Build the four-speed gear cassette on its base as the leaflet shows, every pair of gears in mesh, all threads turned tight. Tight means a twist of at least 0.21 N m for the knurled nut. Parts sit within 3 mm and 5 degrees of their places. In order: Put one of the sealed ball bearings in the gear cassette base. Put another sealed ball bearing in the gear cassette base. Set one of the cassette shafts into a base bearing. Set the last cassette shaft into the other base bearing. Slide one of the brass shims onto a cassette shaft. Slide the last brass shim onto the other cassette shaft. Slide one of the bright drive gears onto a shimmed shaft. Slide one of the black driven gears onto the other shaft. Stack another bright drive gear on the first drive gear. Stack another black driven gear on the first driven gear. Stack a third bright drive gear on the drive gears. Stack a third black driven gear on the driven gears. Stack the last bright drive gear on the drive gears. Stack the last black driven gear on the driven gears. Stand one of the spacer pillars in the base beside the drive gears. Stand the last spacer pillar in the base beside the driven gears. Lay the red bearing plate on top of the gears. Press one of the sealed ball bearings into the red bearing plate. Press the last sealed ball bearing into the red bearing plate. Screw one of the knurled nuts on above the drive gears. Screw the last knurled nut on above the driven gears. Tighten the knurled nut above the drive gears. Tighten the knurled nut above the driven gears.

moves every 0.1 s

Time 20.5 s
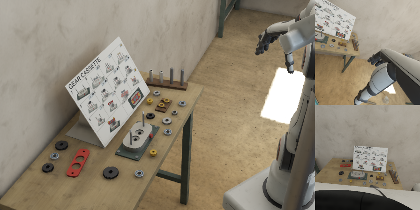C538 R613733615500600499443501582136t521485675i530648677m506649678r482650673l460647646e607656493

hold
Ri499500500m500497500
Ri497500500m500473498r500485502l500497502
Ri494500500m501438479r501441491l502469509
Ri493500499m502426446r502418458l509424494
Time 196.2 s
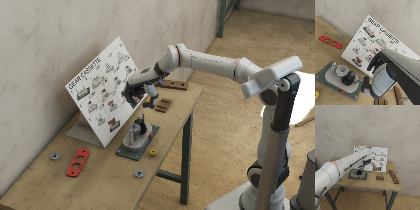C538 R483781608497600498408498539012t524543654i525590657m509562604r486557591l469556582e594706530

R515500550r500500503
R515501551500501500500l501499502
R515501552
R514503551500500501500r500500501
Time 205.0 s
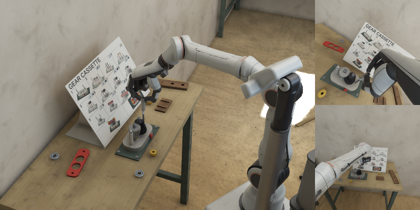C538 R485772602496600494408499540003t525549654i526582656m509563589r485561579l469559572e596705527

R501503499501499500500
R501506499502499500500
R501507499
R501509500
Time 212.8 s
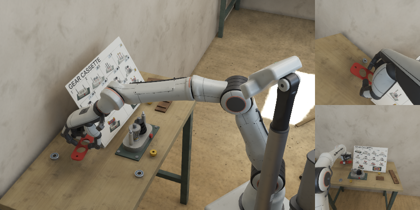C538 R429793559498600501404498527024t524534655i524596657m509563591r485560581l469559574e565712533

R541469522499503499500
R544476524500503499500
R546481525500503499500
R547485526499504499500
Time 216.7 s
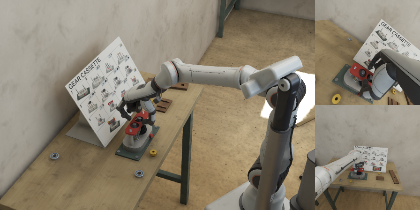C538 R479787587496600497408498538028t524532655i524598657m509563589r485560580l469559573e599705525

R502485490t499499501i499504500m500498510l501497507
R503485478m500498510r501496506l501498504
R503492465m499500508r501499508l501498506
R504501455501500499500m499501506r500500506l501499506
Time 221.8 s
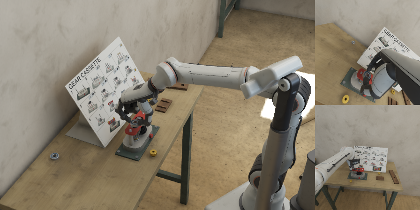C538 R477779579499600499408500539015t524540655i525589657m509564589r485561580l469559573e603706523

R498503521
R500507509r500501499
R501505501
Rt501507498i502493497
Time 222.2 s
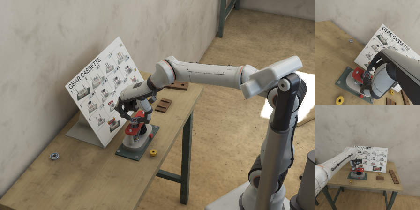C538 R477782583499600500408500540015t524540655i525589657m509564589r485561579l468559572e600705525

Rt501505499i501495498
Rt501504498i501496498m500500501r500500501l501500501
R501500500t500504498i500496498m500500502r500499502l501499501
Rl501499502
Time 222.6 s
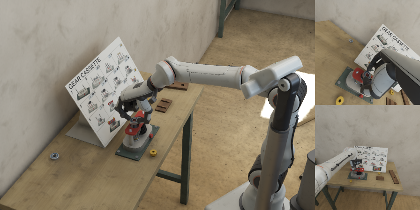C538 R477782583499600500408499540015t525540655i525589657m509564590r486561581l469559573e600705525

Rm500499502
hold
hold
R501502500499500501500
R502504501498500502500
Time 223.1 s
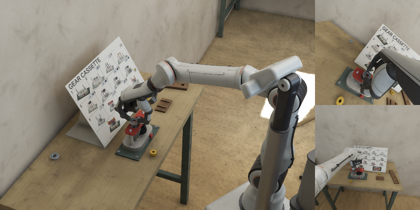C538 R477782582498600499408499539015t524540655i525589657m509563592r486560582l469558574e600705525

R502506501
R502506500
R501505500
R501504501
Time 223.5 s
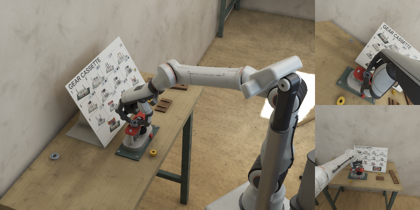C538 R477785583498600498408498540015t524540655i525589657m509563592r486560582l469558574e600705525

R501504501
R501503500
R501503500
R502503500
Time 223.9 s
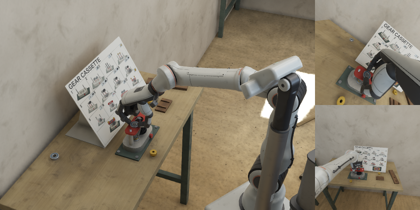C538 R477787583498600498408498540015t524540655i525589657m509563592r486560582l469558574e600705525

R501502500
R501500500
hold
hold
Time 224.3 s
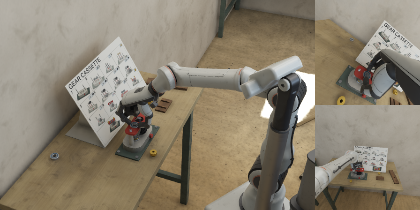C538 R477787583498600498408498540015t524540655i525589657m509563592r486560582l469558574e600705525

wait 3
Rt500502499i500498499
R501498500t500499500i500499500
Ri500501500
R501497500t500498500i500502500
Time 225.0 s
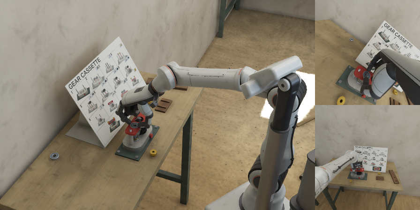C538 R477787583498600498408498540015t524539655i525589657m509563592r486560582l469558574e600705525

R501493500t499496500i499507500m500499503r500499503l500499502
R499489498500501500500i499507500m500499508r500500505l500500504
R492489491500503500500t500499500m499500509r500500505l500500505
R482492484500506500500m499500508r500501505l501498507
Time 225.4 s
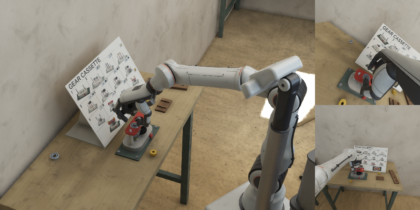C538 R474783580497600498410498543022t524536655i524597657m509562601r486560587l469558579e600705525

R468496481500510500500i500500499m500500505r500500503
R456500481500512500500m500500503r500500503l501498504
R449504482501513500500r500499502
R447505484501513500500r500499502
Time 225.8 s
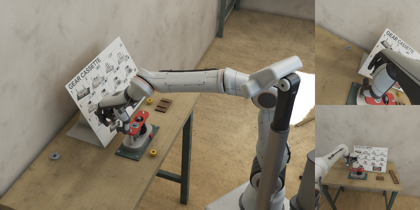C538 R454784572498600500419499559021t524537655i524597656m509562605r486559591l469555584e587706529

R448507485500513500500
R449509486500514501500r500499501
R449511485501513501500r500499501
R451512485501513501500r500499501
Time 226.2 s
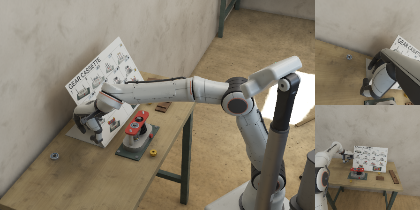C538 R431788566499600500433499574021t524537655i524597656m509562605r486558593l469555585e564713531

R451514485500513501500r500499501
R453516487500512501500r500499501
R458518492501511500500
R463519497501510500500
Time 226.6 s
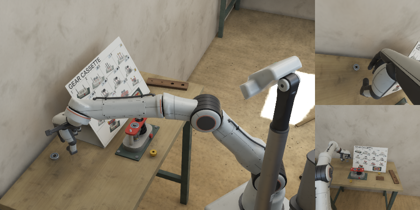C538 R411796562500600501448499585021t524537655i524597656m509562605r486557594l469555585e539728529

R467519500500510501500
R473522504500509501500
R477525509501508501500
R485523509501507501500
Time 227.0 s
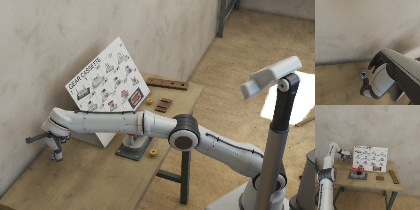C538 R399806564500600502461498592021t524537655i524597656m509562605r486557594l469555585e522749529

R494518504500504501500
R499509501
hold
R501499500500500500500
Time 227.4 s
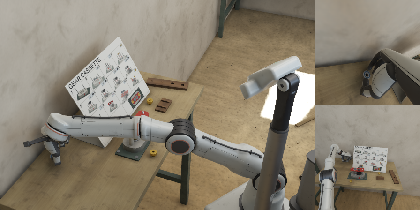C538 R398810565499600502463498593021t524537655i524597656m509562605r486557594l469555585e519754529

hold
hold
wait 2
R502499500
Rt500501500
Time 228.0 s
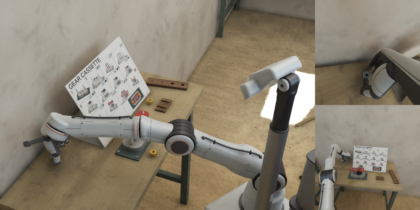C538 R398810565499600502463498593021t524537655i524597656m509562605r486557594l469555585e519754529

R502501500t500505500i500495500
R501504501500501500500
R501504501i500495500
Rt500502500i500495500
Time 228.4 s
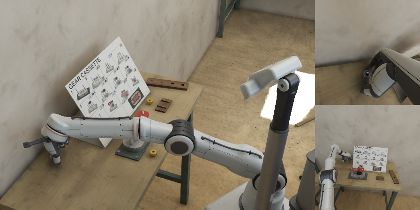C538 R398812565499600502464498593015t524541655i524592656m509562605r486557594l469555585e519755529

Rt500497500i500499500
Rt500500499i500498499m500500499r500500499l501500499
Ri500497498m500500496r500501496l501501497
R501498500t501504499i501495499m500500495r500500496l501501496
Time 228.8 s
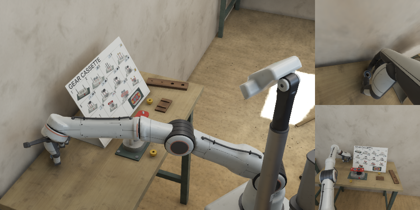C538 R398812565499600502463498593014t524540654i525590656m509562602r486558591l470556582e519755529

Rm500500496r500500496l501500496
R502497500t500505499m500500496r500501496l500501497
Rt500506498i500495498m500500496r500501496l500501497
Rt500507498i501494498m500500496r500501497l500501497
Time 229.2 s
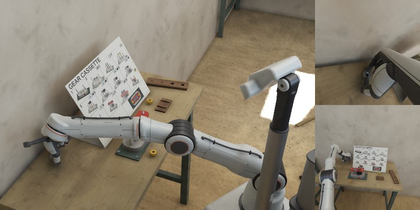C538 R398811565499600502463498593014t524540655i525590657m509562597r486558586l470557578e519755529

R501497500i501493497m500501496r499501497l500501497
R501495500i501494498m500501496r499501496l500501497
R502492499500499500500t500505498i500496498
R504487498500498500500r500501498
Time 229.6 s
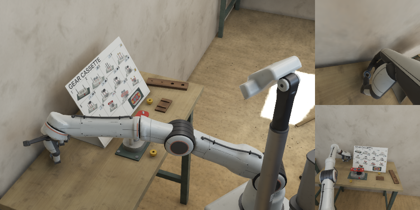C538 R398810565499600502463498593015t524540655i525590657m509563592r486559582l469558575e519755529

R510480493500496500500i501496498
R518476487500494500500r500501500
R526473485500492501500i501495498
R533474489500491500500t501506498m500501499r500501499l501501499
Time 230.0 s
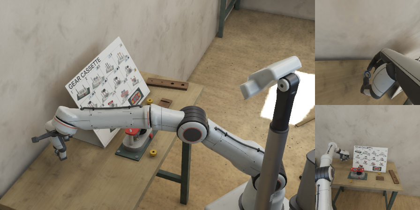C538 R404801560499600502455498589015t524541655i525590657m509563592r486560582l469558574e529739528

R537475494500491500500i501494498m500501498r500501498
R542477501500491500500t501507497i501493497l500501499
R547477510499490499500t500508497i501492497l500500499
R550478517499489499500t500509497m500500499l500500499
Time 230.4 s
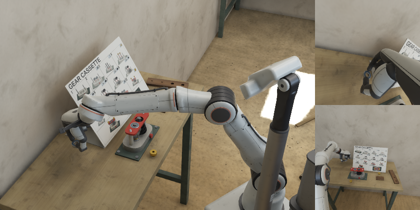C538 R422791561499600502442498581015t525540655i525590657m509564590r486561580l469559573e550720529

R549481521499488499500r499501499
R549484523500488499500
R549485524500489499500
R550487523500489500500
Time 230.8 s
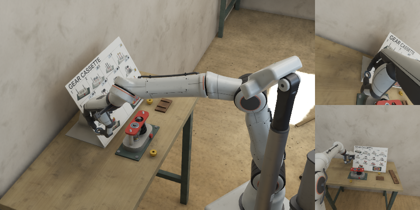C538 R444784570499600501428498569015t524541655i525590657m509564589r485561580l469559572e573709530

R550488522500489499500
R552490522500489499500
R550491522499489499500
R549493525499489499500
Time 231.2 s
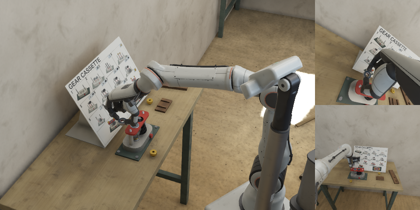C538 R466780580498600501417498556015t524541655i525590657m509564589r485561580l469559572e593706528

R547495529500489499500
R538499531500490499500
R526501533500491499500
R514505525500494499500
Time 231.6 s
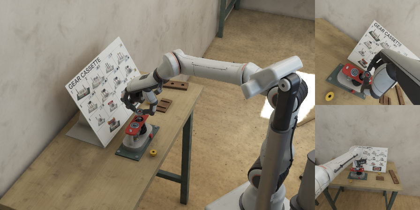C538 R483779594498600500409498541015t524541655i525590657m509564589r485561580l469559572e600705524

R506508513500497499500
R502506504
Rt501508497
Rt501506498i501494498
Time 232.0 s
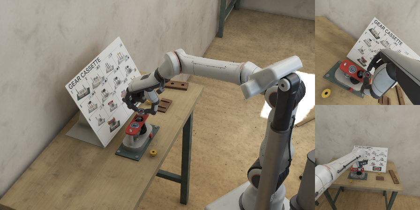C538 R483782596499600500408499540015t524541655i525590657m509564589r485561580l469559572e598705525

Rt501504498i501496498
Rt500504498m500500502r500499501l501499501
Rr500499502l501499502
Rm500499502
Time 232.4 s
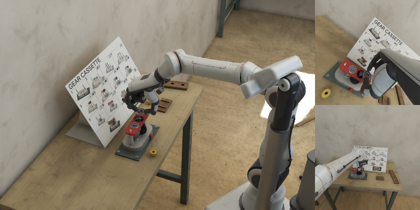C538 R483782596499600500408499540015t524540655i525590657m509564591r485560581l469558573e598705525

hold
R501500500
hold
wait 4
R499499496498500501500
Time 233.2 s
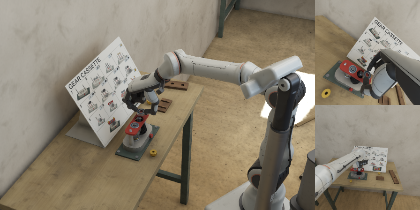C538 R483782596499600500408499540015t524540655i525590657m509563592r485560582l469558574e598705525

R497499492497500502500
R496500491496500503500
R497500492496500504500
R499503495
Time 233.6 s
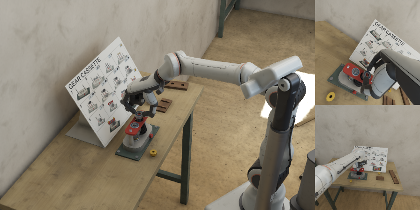C538 R481782592495600495408498540015t524540655i525590657m509563592r485560582l469558574e599705525

R500506498499500501500
R501507500
R502506501
R502505500
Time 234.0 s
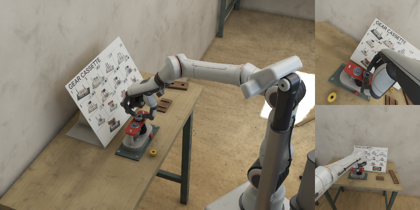C538 R481785592494600494408497540015t524541655i525590657m509563592r485560582l469558574e598705525

R501504500
R501504500
R501504500
R501503500
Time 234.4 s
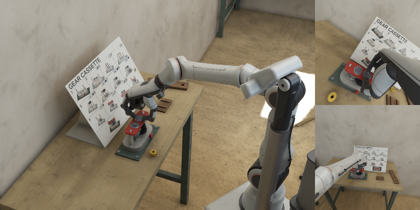C538 R481787592494600494408497540014t524541655i525590657m509563592r485560582l469558574e598705526

hold
hold
hold
hold
hold
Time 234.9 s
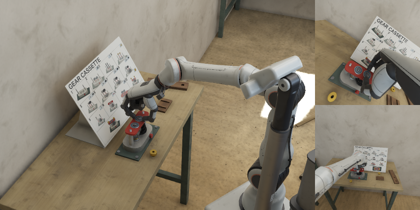C538 R481788592494600494408497540014t524541655i525590657m509563592r485560582l469558574e598705526

hold
hold
Rt500502499i500498499
R501498500t500501500i500499500
Rt500499500i500501500
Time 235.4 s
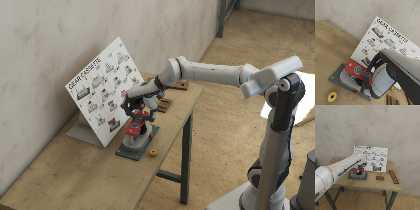C538 R481788592494600494408497540014t524541655i525590657m509563592r485560582l469558574e598705526

R501497500t500498500i500502500
R501493500500499500500t500496500i500505500m500500501r500499501l500500501
R501489499500498500500i499505500m500499507r500497504l501497504
R501486499500493500500m500500509r501497505l501497505
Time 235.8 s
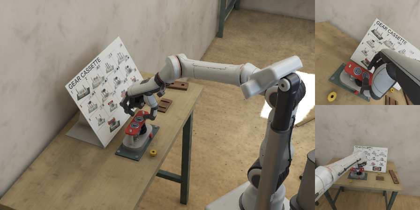C538 R481785592494600494408497539020t524537655i524595657m509562594r486558584l469557576e598705525

R502485498501488500500m500500509r501497505l501497504
R503487497501486500500m500500506r500498504l501500502
R504488495500485501500t500501500i500500499m500500504r500500503l501500502
R504490493500485501500m500500502r500500503l501500503
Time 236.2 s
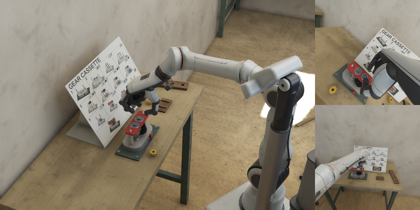C538 R482779590495600494402497519021t524537655i524596657m509562604r486556590l470555580e597705526

R505491492500486500500
R507493489500485500500m500500501r500501502l500500502
R508496488500484500500r499501502l500501502
R508498486500482500500
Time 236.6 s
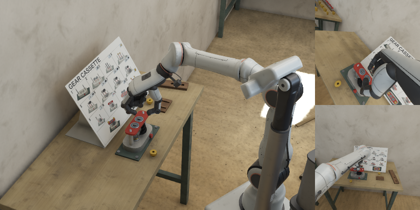C538 R485776585496600495400496492020t524538655i524596656m509562605r486557593l470555584e597705527

R508501486500482500500r500501501
R509503486500482500500
R509505486500481500500
R508506486500481500500
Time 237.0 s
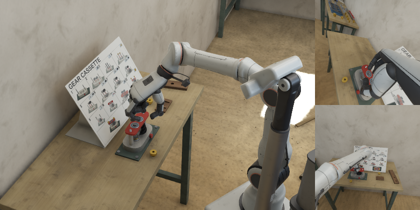C538 R488778579497600495406496468020t524538655i524596656m509562605r486557594l470555584e595706528

R507508486500482500500
R507509487500482499500
R507510488500481499500
R507511489500481500500
